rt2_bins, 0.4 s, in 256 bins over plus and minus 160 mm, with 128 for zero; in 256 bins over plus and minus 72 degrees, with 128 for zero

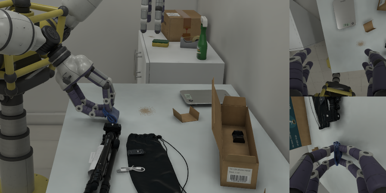R 624 -217 63, 64 20 -74, -71 -22 -67, 9, tips 29 -19 234, 29 16 233, -29 15 232, -29 -18 233. L 648 188 324, 0 0 -100, 30 -95 0, 202, tips 29 117 235, 29 -117 235, -29 -117 235, -29 117 235. Camera 1399 -1693 724, -36 87 -35, 92 39 3

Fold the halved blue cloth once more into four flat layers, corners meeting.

0 128 128 127 128 127 128 255 128 125 129 128 132 130 128 132 130 128 124 129 128 128 128 128 128 128 0 128 128 128 128 128 128 128 128 128 128 128 128
